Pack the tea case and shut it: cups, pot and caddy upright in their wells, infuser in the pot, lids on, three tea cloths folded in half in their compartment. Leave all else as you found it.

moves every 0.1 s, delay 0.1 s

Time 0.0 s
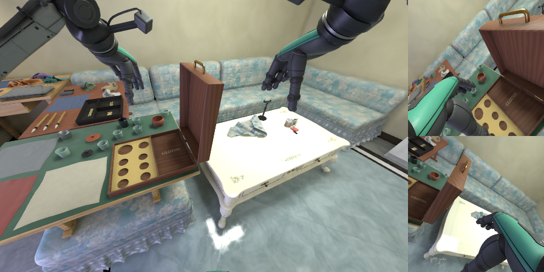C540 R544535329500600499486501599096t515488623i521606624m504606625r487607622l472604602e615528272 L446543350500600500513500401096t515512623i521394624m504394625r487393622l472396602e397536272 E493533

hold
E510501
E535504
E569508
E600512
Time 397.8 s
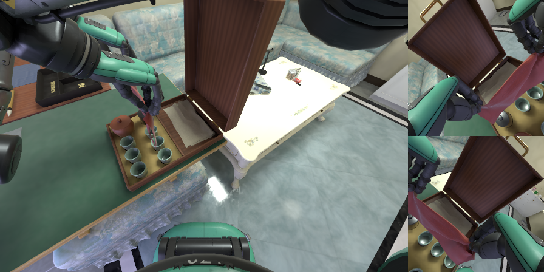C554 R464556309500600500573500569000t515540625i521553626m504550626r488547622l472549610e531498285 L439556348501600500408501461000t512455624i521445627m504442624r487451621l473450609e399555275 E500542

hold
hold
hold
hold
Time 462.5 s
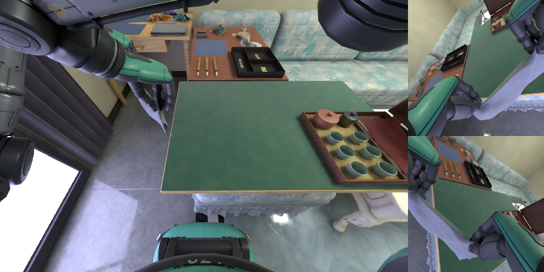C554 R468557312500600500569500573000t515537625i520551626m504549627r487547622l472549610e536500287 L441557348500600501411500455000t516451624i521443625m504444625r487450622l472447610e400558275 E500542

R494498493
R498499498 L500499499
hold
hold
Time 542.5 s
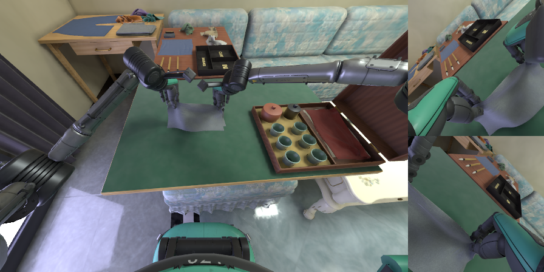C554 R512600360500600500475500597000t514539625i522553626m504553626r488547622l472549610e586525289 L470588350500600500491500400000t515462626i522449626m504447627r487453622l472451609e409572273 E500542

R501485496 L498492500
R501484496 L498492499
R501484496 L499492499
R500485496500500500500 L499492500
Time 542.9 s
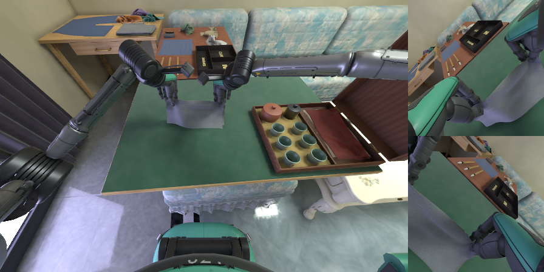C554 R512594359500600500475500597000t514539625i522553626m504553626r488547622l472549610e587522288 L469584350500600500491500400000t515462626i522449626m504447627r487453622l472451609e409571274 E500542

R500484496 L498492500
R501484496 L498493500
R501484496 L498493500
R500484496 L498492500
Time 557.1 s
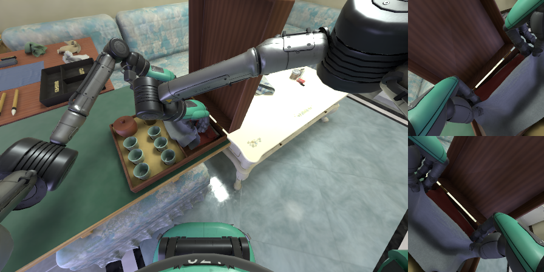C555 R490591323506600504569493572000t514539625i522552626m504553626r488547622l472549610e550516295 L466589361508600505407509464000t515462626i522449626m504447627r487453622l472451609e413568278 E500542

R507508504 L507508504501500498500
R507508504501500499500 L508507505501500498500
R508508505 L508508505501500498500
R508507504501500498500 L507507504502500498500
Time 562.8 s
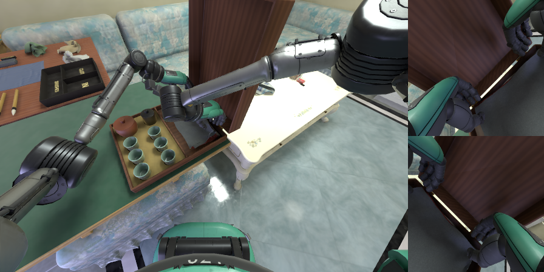C555 R502595331513599509569485571024t515527624i521566626m504566625r488567621l472569609e555517295 L477594369517598511409520465026t515474624i521433625m504433625r487432621l472430609e421570280 E500542

R490481492498501503500 L488482494497499505500
R489481491497501504500m500505500 L488482493497499505500
R489481491497501504500 L488482493496499505500
R490482492497501504500 L488482494496499505500
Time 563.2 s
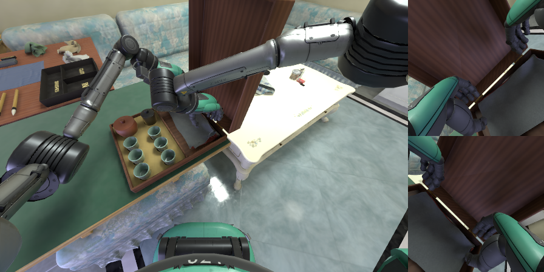C555 R497587327507600505571491570044t515517624i521576626m504577625r488577621l472579609e556514294 L472586366510599507408512462045t515483624i521423625m504423625r487423622l472421609e418567281 E500542

R490482492498501504500 L489481494497499505500
R490482492498501504500 L489483494497499505500
R491484492498501503500 L490485495497499504500
R493488494498501503500 L493488496497499503500
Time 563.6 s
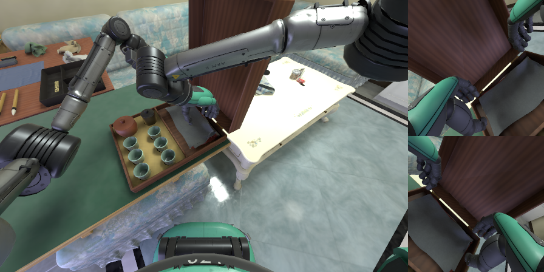C555 R493579324502600502572498570045t515517624i521577626m504577625r488577621l472579609e556511294 L467579363502600502408503460045t515483624i521423625m504423625r487422622l472421609e416562283 E500542

R496493497 L496493497
hold
hold
hold
R503499494500499500500 L499494499m500501500
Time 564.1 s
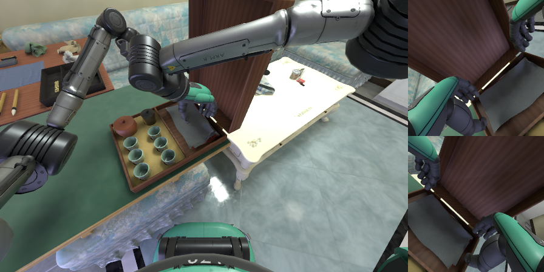C555 R491577323500600500572500569045t515517624i521577626m504577625r488577621l472579609e556510293 L465577362501600500408500460045t515483624i521423625m504423625r487422622l472421609e415560283 E500542

R506498487500498500500 L497487497500499501500t500499500m500499500r500501500l500501500
R509498481500498500500 L496480494i500501500m500501500
R511498478500498500500 L495476493500499500500m500501500
R512498476500497500500 L494474492500499500500t500496500i500502500r500501500
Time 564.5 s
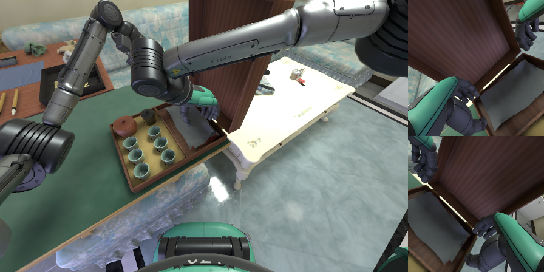C555 R493576319500600500571500570045t515517624i521577626m504577625r488577621l472579609e559509293 L464573361500600500409500459045t515483624i521423625m504423625r487423622l472421609e414559283 E500542

R512498475500496500500e512488494 L493473492500498500500t500499500m500501500r500501500l500501500e497494501
R513499475499497500500e510481492 L494472493500498500500t500497500r500501500e493488501
R513500475499497500500e510481491 L495472493500498500500t500493499i500504500m500502500r500501500l500501500
R514501476500496500500e511486492 L496472493t500499500i500501500m501500500r500501500
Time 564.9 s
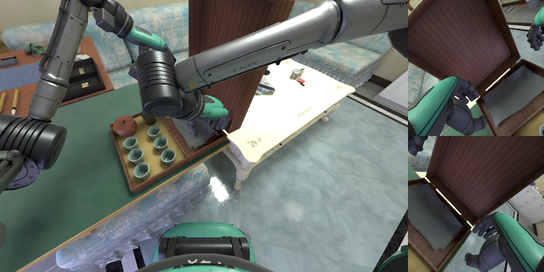C555 R499576308499600500567500574045t515517624i521577626m504577625r488577621l472579609e564504291 L461561358500600500410500457041t515480624i521425625m504424625r487424622l472422609e412555284 E500542

R515503477500494499500 L499472493500499499500t500495500i500503500m500502500r500502500l500501500
R516505478499494499500 L502467494501498497500t500504501i500499500r500501500
R516507479499494500500 L504465494503497495500t500502500i500500501r500501500l500502500
R516506479500494500500 L507462495504497493500i500499500r500501500
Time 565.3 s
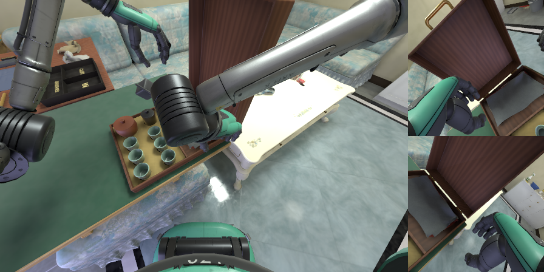C555 R506577298500600500562500579045t515517624i521577626m504577625r488577621l472579609e569500288 L461548355502600501411502455035t515476624i521428625m504426625r487426622l472423609e411550285 E500542

R515506480500494500500 L509462495504498492500t500501500i500501500m500501500
R512506483500495500500 L511462495504498492500r500501500
R509504488499497500500 L512463496504498492500t500499500i500501500m500501500r500501500l500501500
R505502494 L512463496505497493500t500496500i500502500
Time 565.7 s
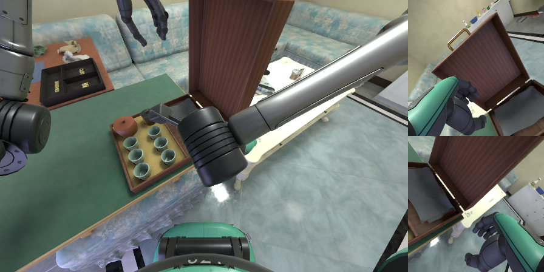C554 R512580290499600501555500584045t515517624i521577626m504577625r488577621l472579609e575501287 L465532353513599507414515452037t515479624i521427625m504427625r487426622l472425609e412546287 E500542

L511463496505497493500t500499500i500501500m500501500r500501500l500501500
L512463496504498492500t500496499i500503499r500501500
L512463496504498492500t499500500i500501500r500502500l501501500
L513464497504497493500t500498500i500501500r500501500
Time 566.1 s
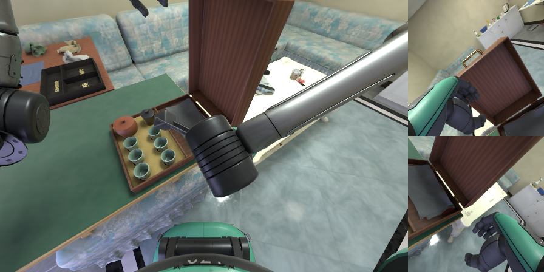C555 R513581288500600500554501584045t515517624i521577626m504577625r488577621l472579609e576501286 L470516352523596515418527450033t515477624i521429625m504428625r488428622l472426609e414541289 E500542

L515465498504497493500t500494499i500503500m500501500r500501500l500502500
L517468499504498493500t500501500i499500500m500500501
L520471501504499493500t500496499i500503499m500501500r500501500
L521476503504499494500t500503501i500499500m500501500r500501500
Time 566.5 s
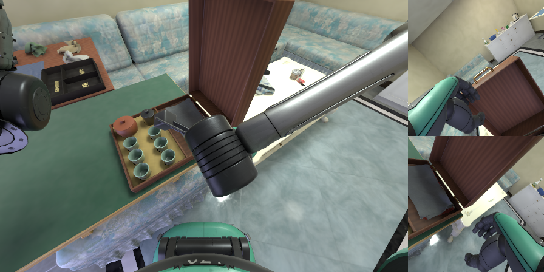C555 R513581288500600500554501584045t515517624i521577626m504577625r488577621l472579609e576501286 L477501351532592521423538449028t515473623i521432625m504429625r488429621l472427609e418535291 E500542

L521481504503500496500t500499500i500501500
L513489503t500494499i500503500m500502500
L504496501t501488497i500506499m500503499
Lt500503501i500498500m500501500
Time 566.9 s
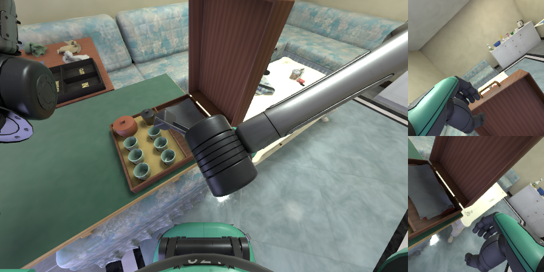C555 R513581288500600500554501584045t515517624i521577626m504577625r488577621l472579609e576501286 L485493353538589525425545451028t515474624i521432625m504429625r488430621l472428609e423531293 E500542

Li500496501
hold
hold
hold
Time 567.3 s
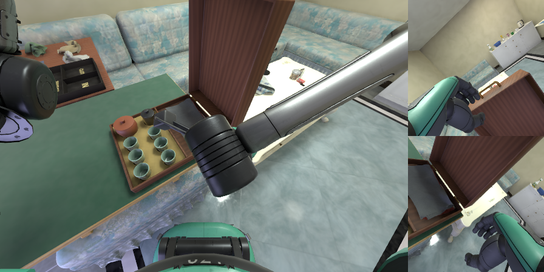C555 R513581288500600500554501584045t515517624i521577626m504577625r488577621l472579609e576501286 L485492353538589525426545451029t515475624i521431625m504431625r488430621l472428609e423531293 E500542

R501499500
hold
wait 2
L506498501501500499500l500501500
L511498503i500501500r500501500
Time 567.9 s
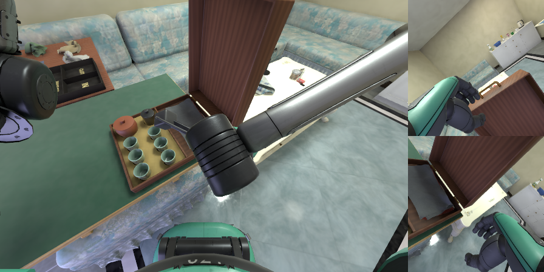C555 R513580288500600500554501584045t515517624i521577626m504577625r488577621l472579609e577501286 L485492353538589525426545451030t515475624i521431626m504431625r488430621l472428609e423531293 E500542

L516498505501500498500
L519497506501500498500t500499500r500501500
L520497507502500498500m500501500
L520497507502499498500i500501500m500499500r500501500l501501500
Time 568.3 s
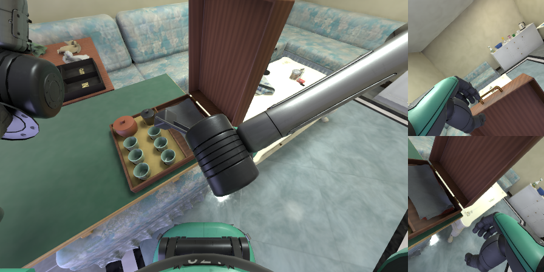C555 R513580288500600500554501584045t515517624i521577626m504577625r488577621l472579609e577501286 L491492355540588526427548452029t515476624i521432626m504431625r488431621l472428609e427530294 E500542

L520497506501500497500m500501500
L519497506502500497500m500499500
L519498506502500498500t500499500m500502500l500501500e503495500
L519497506502500498500e499492499
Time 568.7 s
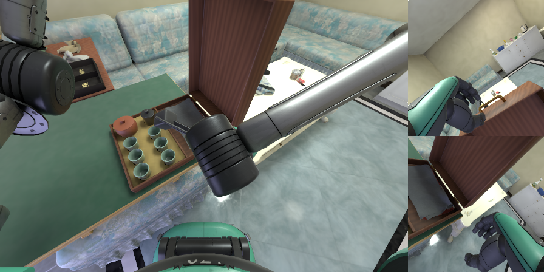C555 R513580288500600500554501584045t515517624i521577626m504577625r488577621l472579609e577501286 L500490358543586528428551453028t515475624i521432626m504431625r488432621l473429609e432529295 E500542

L516497505501500498500e502492500
L512498504501500498500e502496500
L507499502
hold
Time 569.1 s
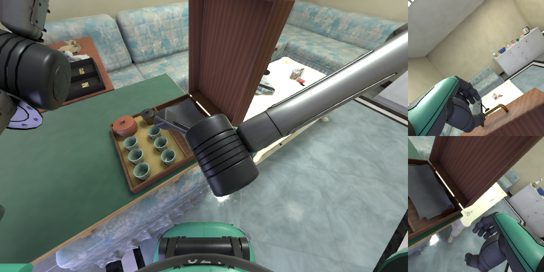C555 R513580288500600500554501584045t515517624i521577626m504577625r488577621l472579609e577501286 L507489360545584530430554454026t515474624i521432626m504433625r488432621l473430609e433526295 E500542

hold
hold
hold
L503504501
L506509503
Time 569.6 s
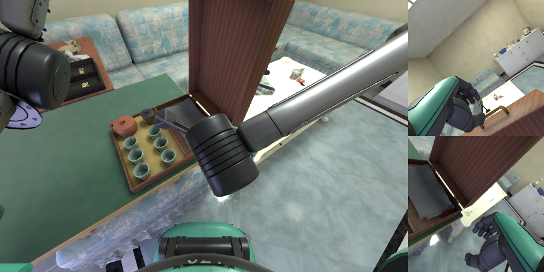C555 R513580288500600500554501584045t515517624i521577626m504577625r488577621l472579609e577501286 L508489361545584530430554454026t515474624i521432626m504433625r488432621l473430609e433526295 E500542

L509515506
L512518507
L513519507
L513518506
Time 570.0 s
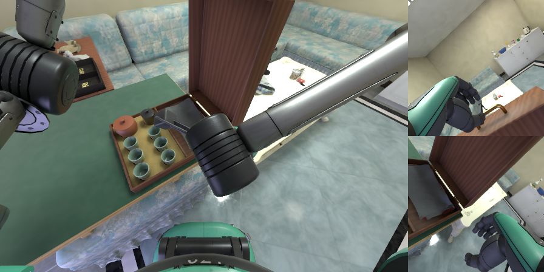C555 R513580288500600500554501584045t515517624i521577626m504577625r488577621l472579609e577501286 L511495363545584530430554454026t515474624i521432626m504433625r488432621l473430609e434529295 E500542

L509514505
L506511504
L505508503
L505509502
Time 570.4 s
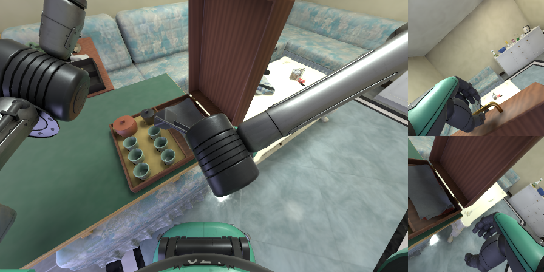C555 R513580288500600500554501584045t515517624i521577626m504577625r488577621l472579609e577501286 L515502365545584530430554454026t515474624i521432626m504433625r488432621l473430609e436532295 E500542

L505509502
L505508503
hold
hold
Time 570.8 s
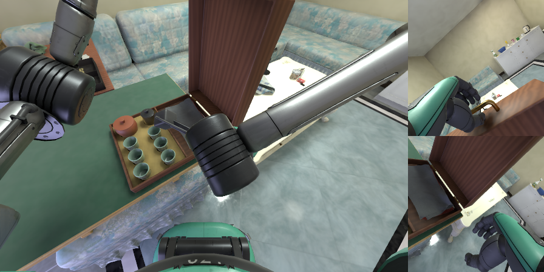C555 R513580288500600500554501584045t515517624i521577626m504577625r488577621l472579609e577501286 L518505367545584530430554454026t515474624i521432626m504433625r488432621l473430609e437534295 E500542

hold
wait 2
L499501499t500495500i500505500m500504500r500505500l500505500
L498502498
Lt500495500i500506500m500504500r500505500l500505500
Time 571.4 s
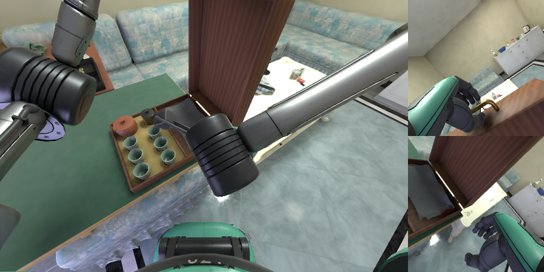C555 R513580288500600500554501584045t515517624i521577626m504577625r488577621l472579609e577501286 L518506367545584530430554454025t515473624i521433626m504433625r488433621l472431609e437535295 E500542

Lt500496500i500506500m500504500r500505500l500505500
Lt500496500i500506500m500504500r500505500l500505500
Lt500496500i500506500m500504500r500505500l500505500
Lt500496500i500506500m500504500r500505500l500505500
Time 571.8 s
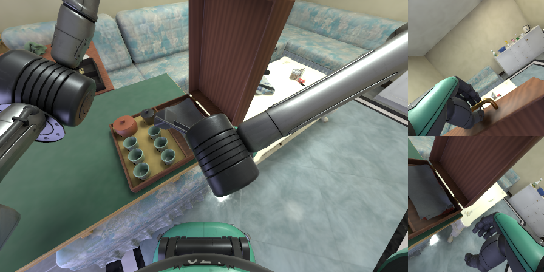C555 R513580288500600500554501584045t515517624i521577626m504577625r488577621l472579609e577501286 L517506366545584530430554454012t515467624i521441626m504439625r488440622l472438609e437535295 E500542

Lt500495500i500506500m500504500r500505500l500505500
Lt499495500i500502499m500505500r500505500l500506500
Lt499500500i500501499m500505500r500499500
Lt500500499m500502500r500499499
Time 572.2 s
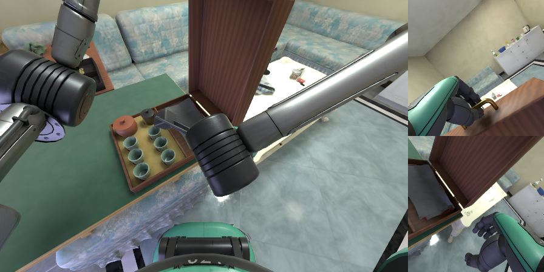C555 R513580288500600500554501584045t515517624i521577626m504577625r488577621l472579609e577501286 L517506366545584530430554454005t515464625i521445627m504443625r487443622l472443609e437535295 E500542

Lt501490497i500508498m500501499r500503499l500504500
Lt502481494i499512497m501502498r500503499
Lt502476491i499515495m501505497
Lt502478491r501504499l501502499
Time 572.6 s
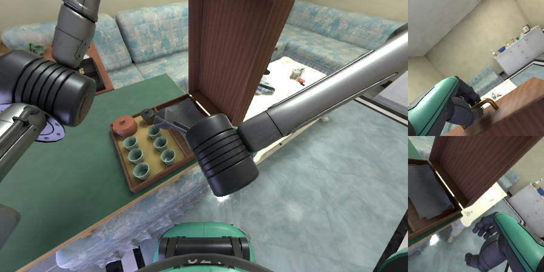C555 R513580288500600499554501584045t515517624i521577626m504577625r488577621l472579609e577501286 L517506366545584530430554454003t515463624i521446626m504445625r487444622l472448610e437535295 E500542

Lt502478491i499515494
hold
hold
Lr500504498
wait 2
L498498498499499499500
L496497496
L494497494e491500499
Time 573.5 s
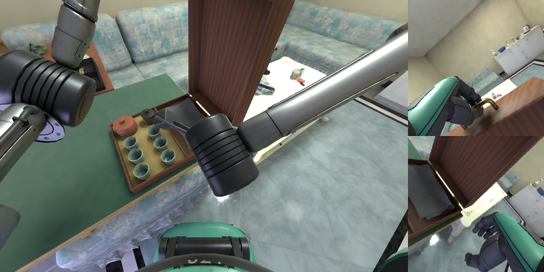C555 R513580288500600499554501584045t515517624i521577626m504577625r488577621l472579609e577501286 L517506366545584530430554453001t516462625i523447626m504446625r487445622l472449609e436535295 E500542

L492496493500500499500e487499498
L489496492
L487496490500500499500
L483496488500500499500
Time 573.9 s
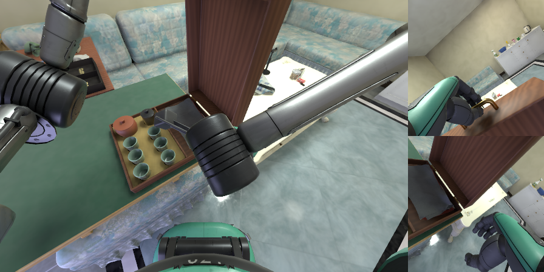C555 R513580288500600499554501584045t515517624i521577626m504577625r488577621l472579609e577501286 L514506364546584530431555453001t516462625i523447626m504446625r487445622l472449609e432536295 E500542

L481496486500500498500
L479497485
L477498484500500499500
L476499483500500499500t503477491l502501500
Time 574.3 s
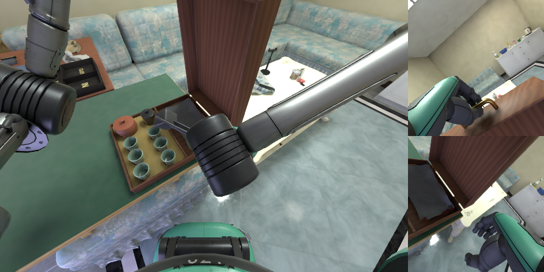C555 R513580288500600499554501584045t515517624i521577626m504577625r488577621l472579609e577501286 L506505359547582531432557454001t515463625i523448626m504446625r487445622l472449609e425539293 E500542

L476500483500500499500
L477501484
L477501484500500499500
L477502484500500499500
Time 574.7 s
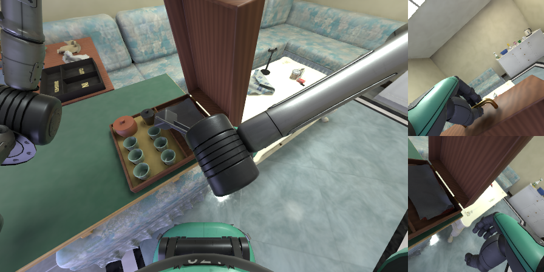C555 R513580288500600499554501584045t515517624i521577626m504577625r488577621l472579609e577501286 L498505353548581532433558454000t516462625i523448626m504446624r487445622l473449610e417544289 E500542

L476503484
L476504484500500499500
L477505484
L477506485500500499500i496514494m500502499r501504498l500502499
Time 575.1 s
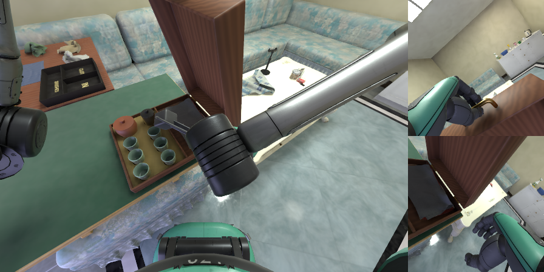C555 R513580288499600499554501584045t515517624i521577626m504577625r488577621l472579609e577501286 L486507346549580533433560455000t516462625i523448626m505446624r487445621l473449610e408549284 E500542

L478506485500501499500
L477507485e480509482
L477508485499500498500i500511495r501503499
L477509485
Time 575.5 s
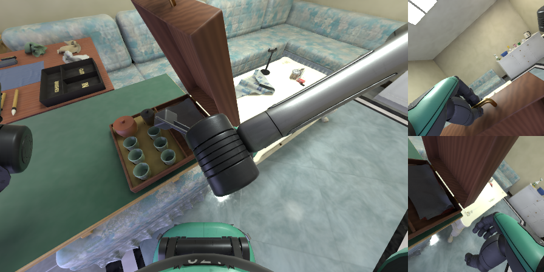C555 R513580288499600499554501584045t515517624i521577626m504577625r488577621l472579609e577501286 L477510339550579534434561456000t515462625i519448626m504447624r488446621l473449609e400553277 E500542

L478509486500500499500
L478510486500500499500
L478511486
L478512486499500499500
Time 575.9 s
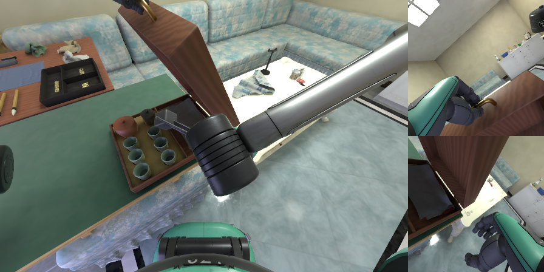C555 R513580288499600499554501584045t515517624i521577626m504577625r488577621l472579609e577501286 L468514333552578535435563457000t516462625i520449625m504447624r488445621l473448609e393559268 E500542

L479512486500500498500
L479513487
L480514487
L480515487499500499500t503477491m500501500l499502499
